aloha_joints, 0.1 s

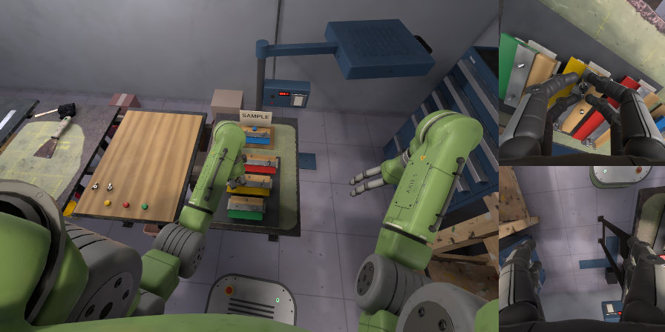R joints 18 -31 96 51 112 158 4, 434 -311 204, 0 0 -100, 0 100 0, 126, tips 18 -74 147, 18 74 147, -18 74 147, -18 -74 147. L joints -9 -13 52 66 48 -132 -89, 477 131 53, 0 0 -100, 83 55 0, 10, tips 18 14 146, 18 -13 146, -18 -12 146, -18 13 146. Torso joints 749. Base. Camera 101 11 781, 52 9 -85, 17 -99 0
[-0.164, -0.229, 0.910, 1.146, 0.844, -2.302, -1.549, 0.08, 0.018, 0.014, 0.146, 0.018, -0.013, 0.146, -0.018, -0.012, 0.146, -0.018, 0.013, 0.146, 0.311, -0.546, 1.683, 0.893, 1.946, 2.752, 0.065, 1.00, 0.018, -0.074, 0.147, 0.018, 0.074, 0.147, -0.018, 0.074, 0.147, -0.018, -0.074, 0.147, 0.749, 0.000, 0.000, 0.000]

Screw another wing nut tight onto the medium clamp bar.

[-0.165, -0.267, 1.032, 1.059, 0.845, -2.311, -1.052, 0.13, 0.018, 0.016, 0.147, 0.018, -0.016, 0.147, -0.018, -0.016, 0.147, -0.018, 0.016, 0.147, 0.311, -0.548, 1.683, 0.895, 1.946, 2.752, 0.065, 1.00, 0.018, -0.074, 0.147, 0.018, 0.074, 0.147, -0.018, 0.074, 0.147, -0.018, -0.074, 0.147, 0.749, 0.000, 0.000, 0.000]
